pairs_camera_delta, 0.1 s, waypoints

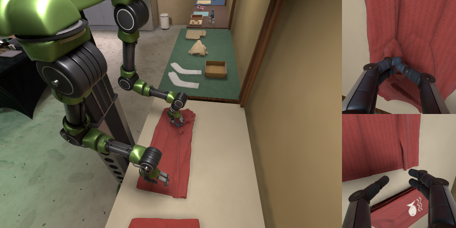R -52 345 827, 41 68 61, 89 -17 -42, 42, tips 0 -30 145, 12 29 147, -12 29 146. L 51 77 1153, 27 69 67, -95 7 32, 0, tips 0 1 141, 12 -3 143, -12 -7 145. Base. Camera 1748, -5 -69 -72

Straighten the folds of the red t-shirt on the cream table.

R: position x=-1 y=+0 z=-1 rotation rx=+0.2 ry=-0.3 rz=+0.3 thumb thumb_x=+0 thumb_y=+0 thumb_z=+0 index index_x=+0 index_y=-1 index_z=+0 middle middle_x=+0 middle_y=-1 middle_z=+0 | L: position x=-15 y=-7 z=-1 rotation rx=-0.4 ry=+1.3 rz=-1.2 thumb thumb_x=+0 thumb_y=-13 thumb_z=-7 index index_x=+0 index_y=+9 index_z=-5 middle middle_x=+0 middle_y=+14 middle_z=-6 | base forward=+1 left=+0 turn_left=+0.0
